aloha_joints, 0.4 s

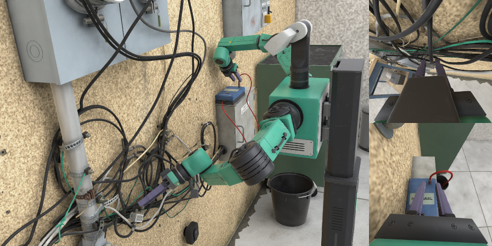R joints -37 137 18 63 -91 86 94, 473 -539 1023, -8 -72 -69, -99 11 0, 26. L joints 77 93 -114 130 -1 -75 72, 456 434 871, 63 60 -49, 27 -76 -59, 24. Torso joints 674. Camera -192 1306 1550, 44 -82 -36, -89 -45 -8
[1.345, 1.617, -1.996, 2.274, -0.010, -1.306, 1.250, 0.30, -0.649, 2.397, 0.306, 1.091, -1.588, 1.494, 1.635, 0.33, 0.674]

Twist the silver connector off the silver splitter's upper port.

[1.368, 1.815, -1.672, 2.261, 0.818, -0.905, 0.030, 0.30, -0.655, 2.401, 0.309, 1.085, -1.586, 1.493, 1.633, 0.33, 0.674]
